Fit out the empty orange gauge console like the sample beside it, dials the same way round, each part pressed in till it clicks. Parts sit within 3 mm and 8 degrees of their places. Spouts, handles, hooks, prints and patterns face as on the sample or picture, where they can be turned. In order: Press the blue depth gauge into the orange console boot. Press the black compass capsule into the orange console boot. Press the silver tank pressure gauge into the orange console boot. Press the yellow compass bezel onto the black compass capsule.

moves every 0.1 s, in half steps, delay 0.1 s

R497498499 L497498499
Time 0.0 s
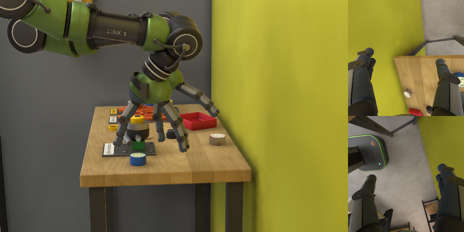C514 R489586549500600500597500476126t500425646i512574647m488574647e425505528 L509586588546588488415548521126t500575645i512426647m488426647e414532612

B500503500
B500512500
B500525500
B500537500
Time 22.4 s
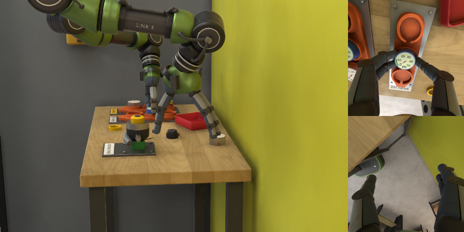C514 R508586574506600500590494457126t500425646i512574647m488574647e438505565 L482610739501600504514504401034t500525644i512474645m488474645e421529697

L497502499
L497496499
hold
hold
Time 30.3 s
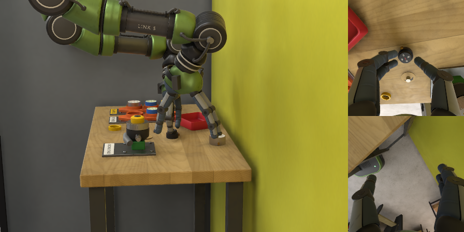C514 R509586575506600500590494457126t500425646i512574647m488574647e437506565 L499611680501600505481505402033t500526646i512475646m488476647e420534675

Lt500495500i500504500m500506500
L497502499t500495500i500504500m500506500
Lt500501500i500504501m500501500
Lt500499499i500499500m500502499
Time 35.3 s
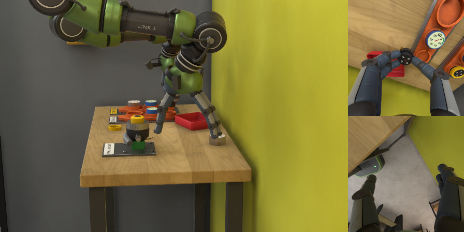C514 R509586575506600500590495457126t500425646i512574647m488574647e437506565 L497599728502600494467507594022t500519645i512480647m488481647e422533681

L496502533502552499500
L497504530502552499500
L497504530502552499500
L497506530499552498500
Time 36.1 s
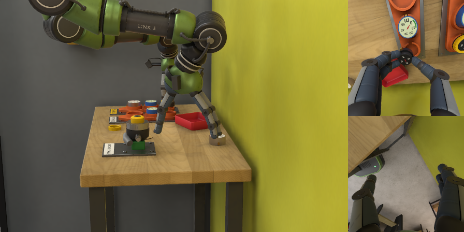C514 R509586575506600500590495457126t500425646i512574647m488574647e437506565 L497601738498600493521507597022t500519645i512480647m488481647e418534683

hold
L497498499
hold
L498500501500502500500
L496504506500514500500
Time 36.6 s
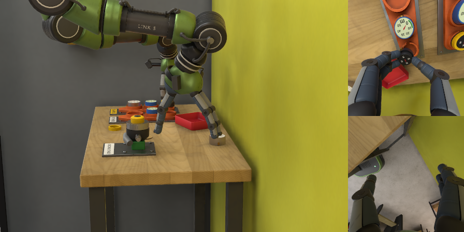C514 R509586575506600500590495457126t500425646i512574647m488574647e437506565 L497601738498600494525506597022t500519645i512480647m488481647e418534683

L497510512500528500500
L497514512500534500500
L498512510499532498500
L498508505
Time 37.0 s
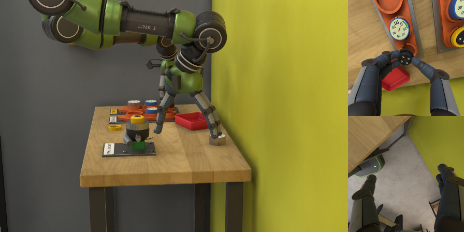C514 R509586575506600500590495457126t500425646i512574647m488574647e437506565 L497603740497600494536507593022t500519645i512480647m488481647e418534683

hold
hold
hold
hold
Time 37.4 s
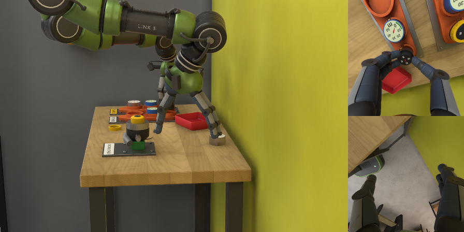C514 R509586575506600500590495457126t500425646i512574647m488574647e437506565 L497604741497600494544507590022t500519645i512480647m488481647e417534684

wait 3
L496506497499502498500
L496514497498502496500
L496522497
L496526497
L497528499
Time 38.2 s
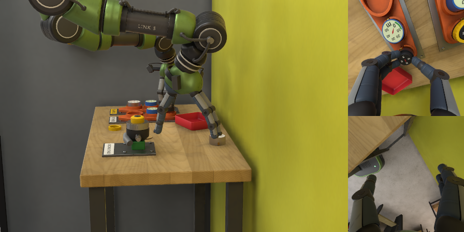C514 R509586575506600500590495457126t500425646i512574647m488574647e437506565 L497606741498600493545507589022t500519645i512480647m488481647e417534684

L497530499501500497500
L497532499
L496532497t500485495i500515494
L496534497t500481492i500515495m500518494
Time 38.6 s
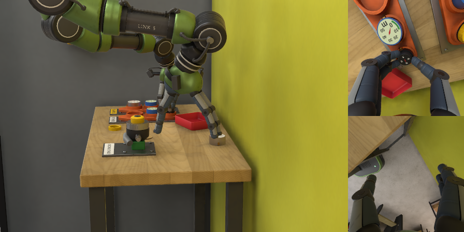C514 R508586575506600500590494457126t500425646i512574647m488574647e437506565 L497609741499600494545506589022t500519645i512480647m488481647e417534684

L495530498t500479490i500517494m500520492
L496518497t500477489i500519493m500522491
L496506497
L496498497m500522492
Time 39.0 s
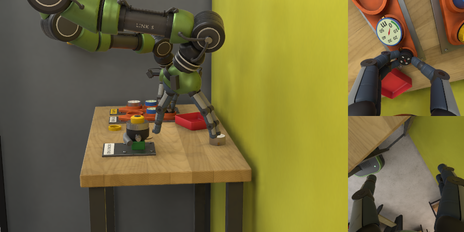C514 R508586574506600500590494457126t500425646i512574647m488574647e438506565 L497610741500600494545505589021t500518644i512479646m488480647e418533685

L496492495
L496492495500500500500
hold
hold
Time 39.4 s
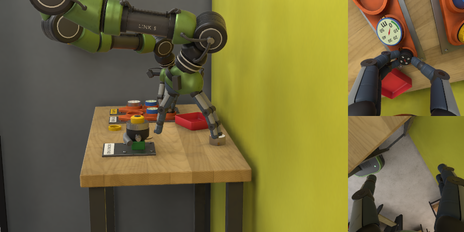C514 R509586575506600500590495457126t500425646i512574647m488574647e438506565 L497610741499600493545506589021t500518644i512479646m488480647e417534684

L496492497
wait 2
L496494497t500488496i500510497m500511496
L496496497t500501500i500501500m500501500
Lt500502500i500498500m500498500
L497492495t500502500i500497500m500497500
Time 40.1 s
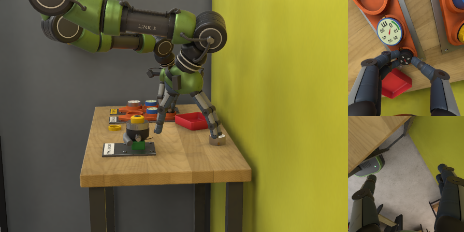C514 R509586575506600500590495457126t500425646i512574647m488574647e437506564 L497610741500600493545506589022t500519645i512480647m488481647e417534684

L501478488t500502500i500495500m500495500
L507462474t500507500i500492500m500490500
L524452444502502499500t500518500i500485500m500484499
L538448413503506501500t500518500i500486500m500485499
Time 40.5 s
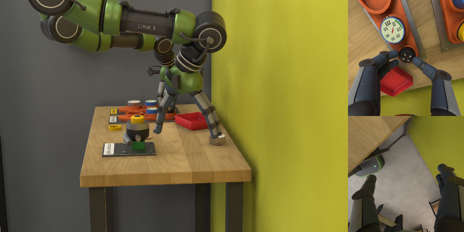C514 R509586575506600500590495457126t500425646i512574647m488574647e437506564 L497607739500600493545506589031t500523645i512475647m488476647e416534683

L550454389503506501500t500512500
L555462375503508501500
L559474369502508499500
L560482366502508499500
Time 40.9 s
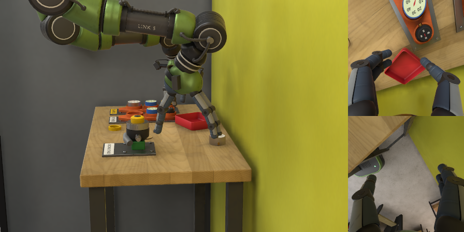C514 R509586575506600500590494457126t500425646i512574647m488574647e437506565 L504600724499600495547505588061t500540645i512462647m488461647e417535679

L560488366502506499500
L560494366502506499500
L560498366502506499500
L559502365502508499500
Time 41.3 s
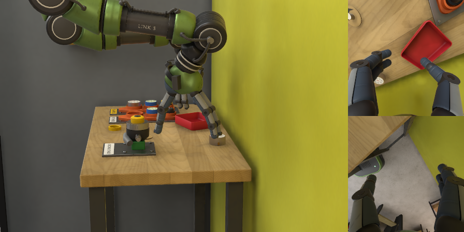C514 R509586575506600500590494457126t500425646i512574647m488574647e437506565 L514598703499600496551504586062t500540645i512461647m488461647e421534674

L559506365502508499500
L559512365502508499500
L557520370502508499500
L552526379
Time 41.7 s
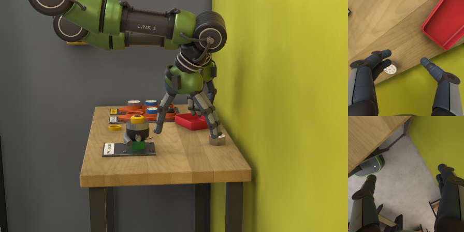C514 R509586575506600500590494457126t500425646i512574647m488574647e437506565 L524599682499600498554502584062t500540645i512461647m488461647e429531669

L540532405500506500500
L528532433
L515522462
hold
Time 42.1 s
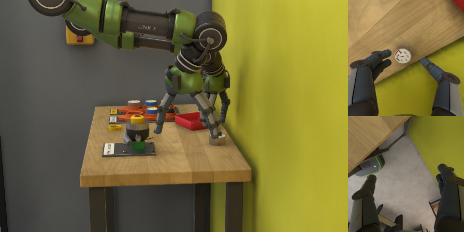C514 R509586575506600500590495457126t500425646i512574647m488574647e437507565 L532604666498600499557502582062t500540645i512461647m488461647e439526663

hold
hold
hold
hold
hold
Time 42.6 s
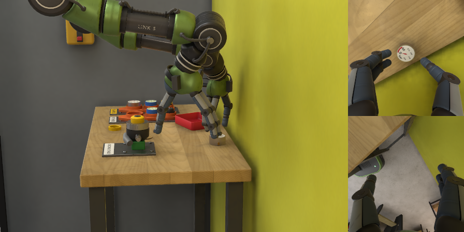C514 R509586575506600500590495457126t500425646i512574647m488574647e437507565 L533606664499600498557502582062t500540645i512461647m488461647e441525662

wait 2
L497518499t500495500i500505500m500505500
L497536499502500499500
L497542499i500505500m500505500
L497536499t500495500i500505500m500505500
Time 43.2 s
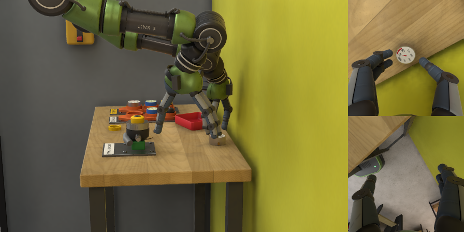C514 R509586575506600500590494457126t500425646i512574647m488574647e437507565 L533609664499600499557502582055t500536645i512465647m488464647e442524662

L497522499t500495500i500505500m500505500
L497512499i500505500m500505500
Lt500496500i500505500m500505500
Lt500496500i500505500m500505500
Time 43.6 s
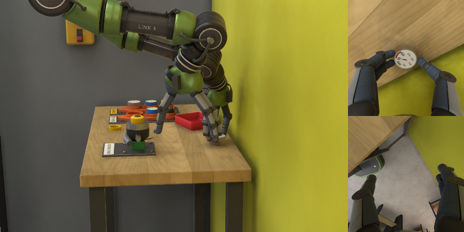C514 R509586575506600500590495457126t500425646i512574647m488574647e437507565 L533613663499600499557501582045t500532645i512470647m488469647e445522661

Lt500501500i500500499m500505500
Lt500496499i500504499m500503499
Lt500486496i500511497m500510497
Lt500476492i500518495m500516495
L498496501499500498500t500475492i500519495m500518495
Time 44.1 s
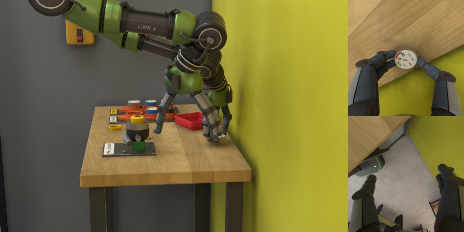C514 R509586575506600500590495457126t500425646i512574647m488574647e437507565 L533614663499600499557501582041t500530645i512472646m488472646e445522661

L495486503499502489500i500520495m500518495
L491476504499504480500m500519495
L484468508501510470500i500520494
L477462511505518464500
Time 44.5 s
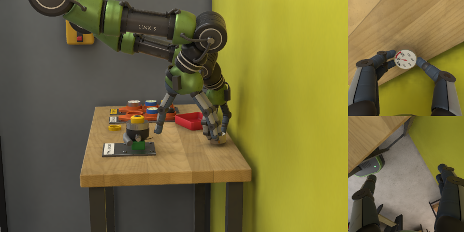C514 R509586575506600500590495457126t500425646i512574647m488574647e437507565 L533612664505600499558498581040t500529644i512472646m488472646e441525662

L470460517511524463500
L464460522516528463500
L459462529520530464500
L453464536520532464500
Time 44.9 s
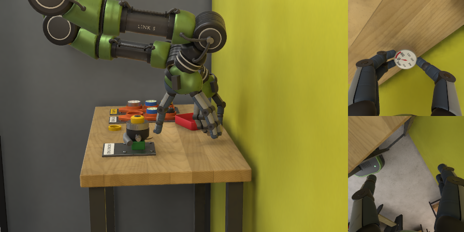C514 R508586575506600500590495457126t500425646i512574647m488574647e437507565 L529606667525597503566481573040t500529644i512472646m488472646e423533665

L445466547523532464500
L438468555524530466500
L428472562526530467500
L420478568527532469500
